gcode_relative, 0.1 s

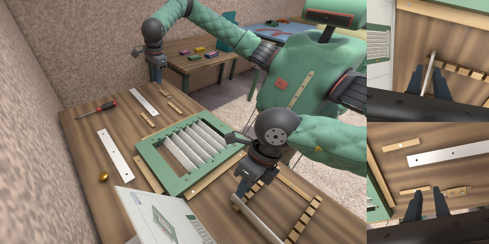R 702 -340 157, 0 1 -100, 11 -99 -1, 22. L 723 234 93, 19 8 -98, -98 -9 -20, 21. Camera 990 320 532, -42 -62 -67, -84 54 3

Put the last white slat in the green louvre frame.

T1 G91 G1 X0.0 Y-0.1 Z0.0
T2 G91 G1 X-2.5 Y22.9 Z2.6 A0.1 B2.2 C0.1 S24.8
